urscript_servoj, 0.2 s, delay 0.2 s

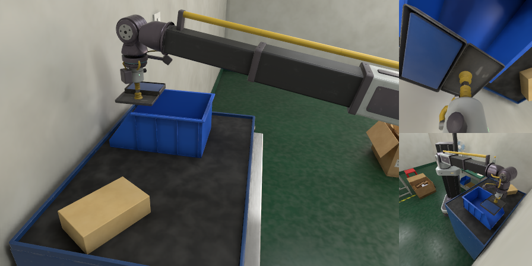R joints -37 98 216 207 0 -98 -53, 763 539 142, 0 0 -100, -100 0 0, 0. Torso joints 670. Camera -29 873 510, 71 -50 -50, -56 -83 2
servoj([-0.6481, 1.7101, 0.216, 0.207, -0.0034, -1.7128, -0.9262])
rq_move(255)
set_torso([0.670])

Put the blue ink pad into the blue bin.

servoj([-0.6486, 1.6807, 0.214, 0.205, -0.0050, -1.6814, -0.9270])
